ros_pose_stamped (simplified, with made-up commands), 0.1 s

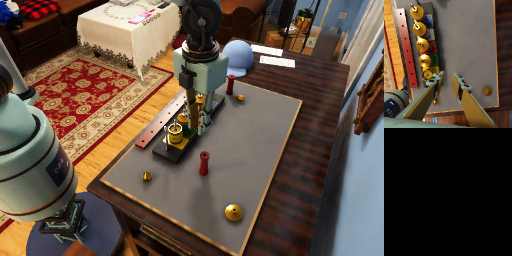R 643 -1 160, -1 1 -100, 72 -70 -1, 28. Camera 622 -562 707, 0 70 -71, 100 0 0
pose: {position: {x: 0.6431, y: -0.0010, z: 0.1602}, orientation: {x: -0.921, y: -0.390, z: 0.000, w: 0.007}}
gripper: {position: 0.0283}

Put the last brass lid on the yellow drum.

pose: {position: {x: 0.6659, y: -0.0501, z: 0.1489}, orientation: {x: -0.921, y: -0.389, z: 0.000, w: -0.002}}
